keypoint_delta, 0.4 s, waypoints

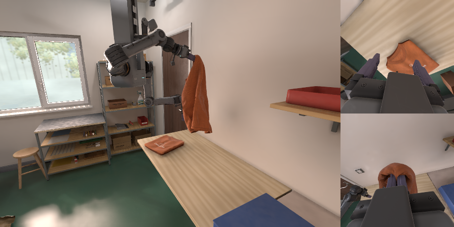R 166 -44 1160, 85 41 33, 36 -1 -93, 7. L 138 518 1639, 0 100 0, -31 0 -95, 94. Base. Camera 1587, 0 27 96, 100 2 0

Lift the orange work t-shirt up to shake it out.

R500577502499502497496503506 L498500502500501501500501501 B500500500
